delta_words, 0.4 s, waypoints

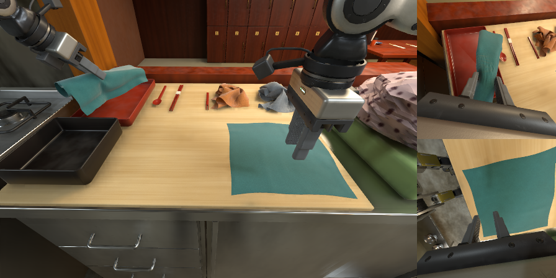R 160 215 239, 0 100 0, 3 0 100, 30. L -313 171 488, 28 79 55, 89 0 -45, 36. Base. Head 0 40. Camera 315, 0 64 77, 100 0 0

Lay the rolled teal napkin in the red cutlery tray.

R left 1 L left 42 down 8 away 33 ccw 11 close 4 B500500500
